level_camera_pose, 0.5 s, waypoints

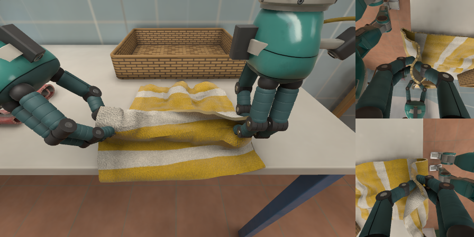R 105 164 169, 1 100 -1, 0 -1 -100, 0, tips 0 -6 142, 12 9 145, -12 8 144. L -111 159 156, 61 79 -4, 2 3 100, 0, tips 0 8 144, 12 -7 145, -12 -10 146. Base. Head 0 42. Camera 247, 0 67 74, 100 0 0
R526541292501600499500499400000t500500500i500500500m500500500 L472540289561579496502503600000t500500500i500500500m500500500 B500500500 E500500

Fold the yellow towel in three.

R526536284501600500500500400000t500517490i500485493m500486493 L472536282562579499500501600000t500479487i500516492m500518492
